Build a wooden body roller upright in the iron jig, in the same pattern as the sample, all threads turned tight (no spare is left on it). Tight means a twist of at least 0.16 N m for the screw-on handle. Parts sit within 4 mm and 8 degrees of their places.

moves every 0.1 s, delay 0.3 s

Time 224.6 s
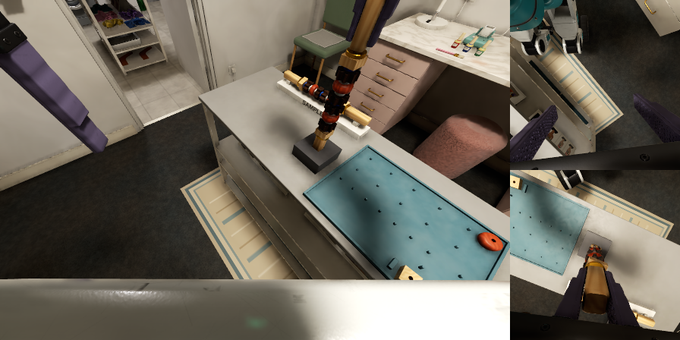C555 R549540354500600500421500561029e585498293 L432546289500600500401500488128e372503250

R500500500500550500500
R500500500500551500500
R500500500500551500500
R500500500500551500500
R499500500500550500500
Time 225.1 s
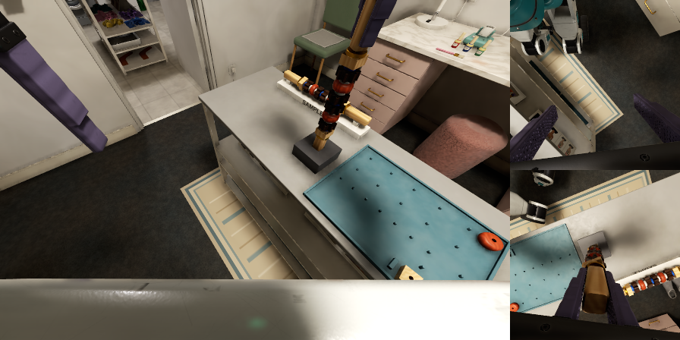C555 R549540354500600500494500600029e584495292 L432546289500600500401500488128e372503250

R499500500500550500500e498494497
R500500500500551501500
R500500500500551501500
R500500500500550500500
R499500500500550500500
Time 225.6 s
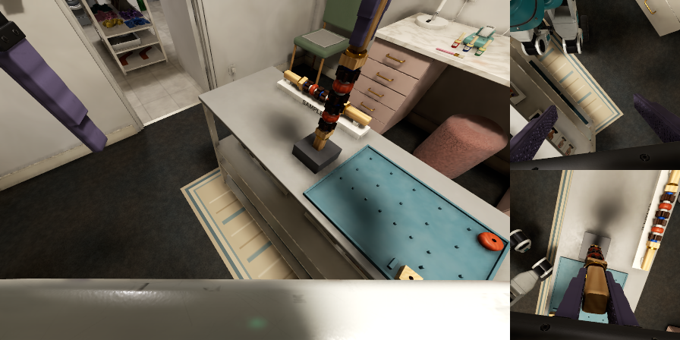C555 R549540354500600500583500555029e583493291 L432546289500600500401500488128e372503250

R500501500500551500500e497493497
R500501500500551500500
R500500500500551500500
R500500500500547500500
R500500501500530500500
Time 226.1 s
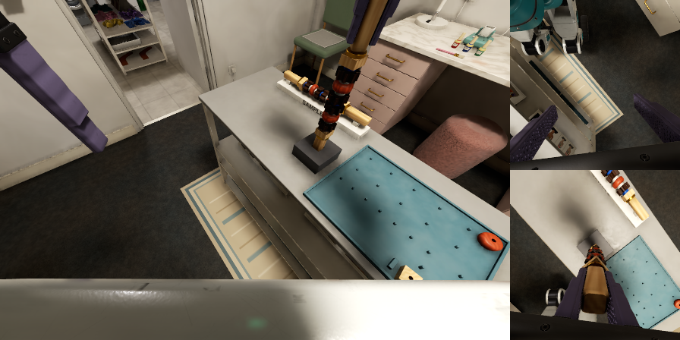C555 R549540354500600500593500464029e582490289 L432546289500600500401500488128e372503250

R500500501500513500495
hold
hold
hold
hold
